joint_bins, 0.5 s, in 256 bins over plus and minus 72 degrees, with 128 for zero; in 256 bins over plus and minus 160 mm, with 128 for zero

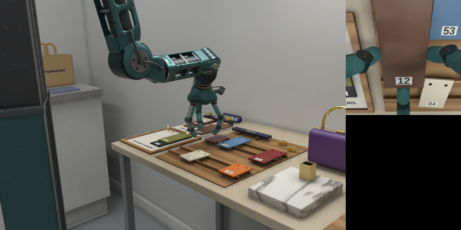R joints -22 5 87 35 -73 115, 394 191 865, 0 -1 -100, -14 -99 1, 61, tips 0 -39 152, 34 20 152, -33 19 152. Torso joints 825. Base. Camera 4 -830 1193, 26 93 -24, 96 -28 -4

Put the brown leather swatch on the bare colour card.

90 122 133 113 149 163 79 128 128 128 128 128 128 128 128 128 128 128 128 128
